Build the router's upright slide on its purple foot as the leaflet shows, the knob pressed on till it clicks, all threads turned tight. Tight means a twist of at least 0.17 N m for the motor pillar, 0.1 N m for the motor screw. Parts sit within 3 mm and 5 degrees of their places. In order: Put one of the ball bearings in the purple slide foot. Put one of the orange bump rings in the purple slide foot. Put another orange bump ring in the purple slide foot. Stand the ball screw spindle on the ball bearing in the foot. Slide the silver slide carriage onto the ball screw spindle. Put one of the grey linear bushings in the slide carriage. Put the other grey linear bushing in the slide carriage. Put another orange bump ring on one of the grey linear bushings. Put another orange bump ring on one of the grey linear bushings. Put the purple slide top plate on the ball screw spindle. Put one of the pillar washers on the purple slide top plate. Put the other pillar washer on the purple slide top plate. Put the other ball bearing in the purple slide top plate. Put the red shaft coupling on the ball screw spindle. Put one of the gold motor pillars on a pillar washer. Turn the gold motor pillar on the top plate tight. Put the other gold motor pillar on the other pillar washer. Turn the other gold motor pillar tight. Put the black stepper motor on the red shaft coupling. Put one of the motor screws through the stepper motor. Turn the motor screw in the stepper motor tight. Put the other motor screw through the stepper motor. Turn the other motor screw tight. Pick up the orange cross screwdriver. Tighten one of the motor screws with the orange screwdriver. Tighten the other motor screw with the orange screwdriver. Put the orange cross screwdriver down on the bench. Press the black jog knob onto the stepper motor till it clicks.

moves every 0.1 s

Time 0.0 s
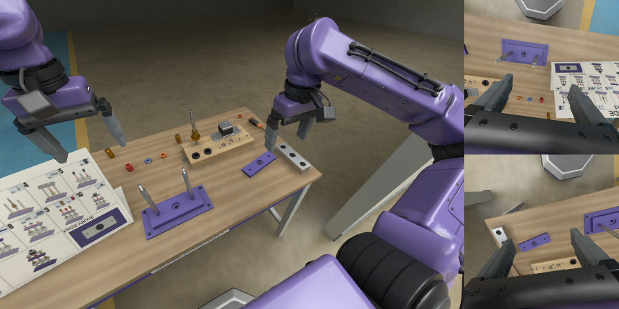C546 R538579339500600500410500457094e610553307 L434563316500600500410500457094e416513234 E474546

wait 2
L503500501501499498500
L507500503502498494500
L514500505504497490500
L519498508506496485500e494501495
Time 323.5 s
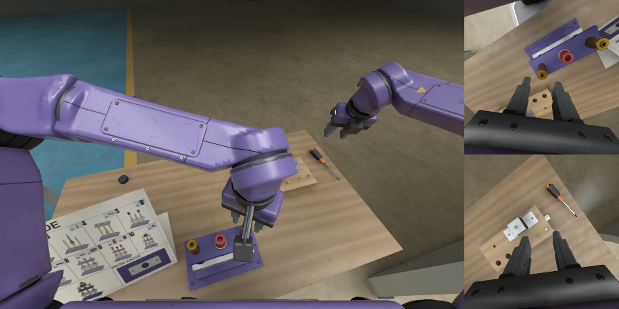C550 R586600358506594534598500483038e623543266 L511599287500600500408500540038e429533296 E500550

B499500497
B495500487
B490500471
R502499498 B485501455
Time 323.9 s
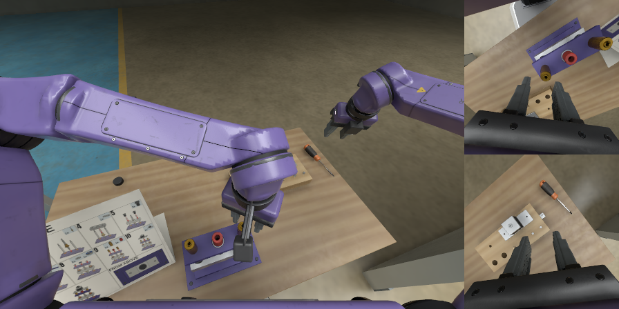C550 R586600358506594533598500483038e623542268 L511599286500600499408500540038e428532295 E500550

B481501442
R503499497 B477501432
B474502426
B472502420
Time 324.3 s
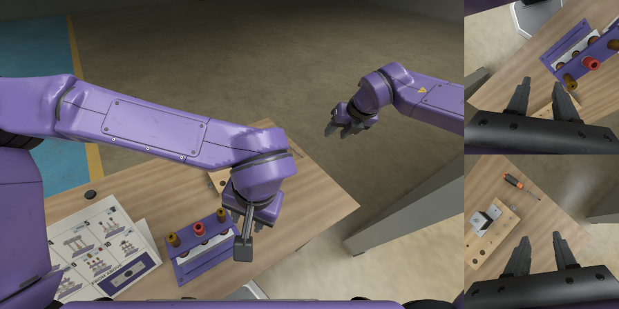C550 R586600358506594533598500483038e622543271 L511599286500600500408500540038e426533295 E500550

R500499498 L500499499 B472502420
B474502424
B476502430
B479501439
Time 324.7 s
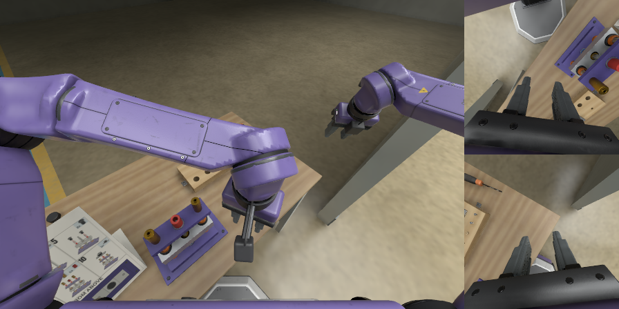C550 R586600358506594534598500483038e623543266 L511598287500600500408500540038e428533297 E500550

B482501451
R498500501 B488501465
R497500502 L498501501 B493500480
B498500496
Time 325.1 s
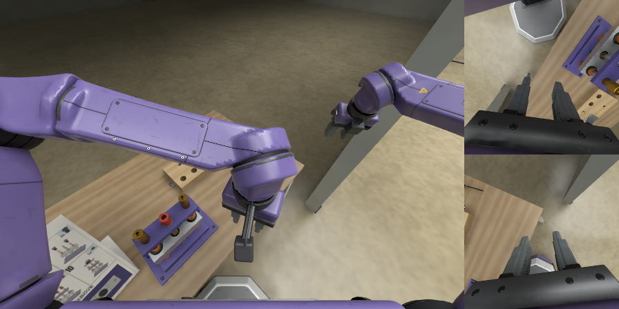C550 R586600358506594534598500483038e623543267 L511598287500600500408500540038e428533297 E500550

R497501504 L498501503 B500500510
B500500522
R498500501 L498500500 B500500535
R498499499 B500500546
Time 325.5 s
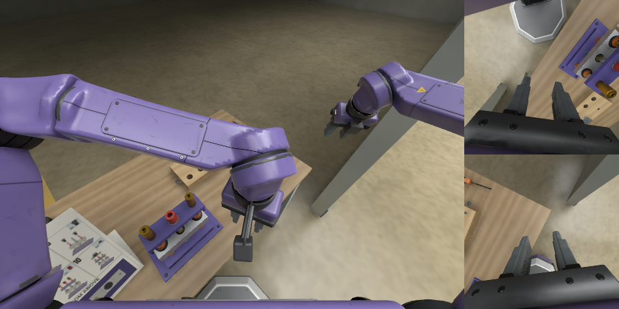C550 R586600358506594533598500483038e623543266 L511599287500600500408500540038e428533296 E500550

R498499500 B500500556
B500500565
L499500501 B500500573
R498500501 B500500579
